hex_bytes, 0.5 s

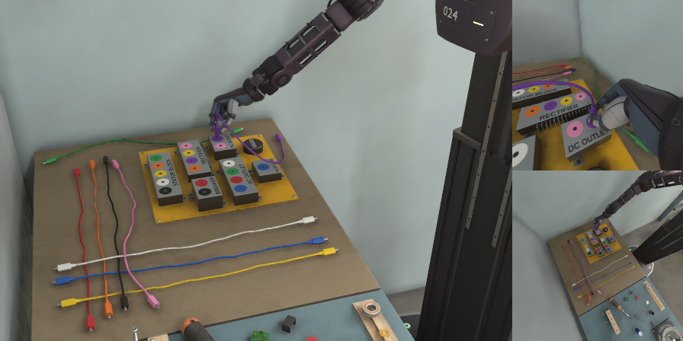R -102 773 1378, -32 78 -54, -87 -3 49, 1, tips 12 30 104, 13 50 105, 6 38 52, -8 36 47, -18 35 43. Base. Camera 829, -1 55 84, 100 1 0

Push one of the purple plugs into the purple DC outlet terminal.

7DA7FA831800800800FF480B83C7E08157C17DF800800800800800800800800800800800800
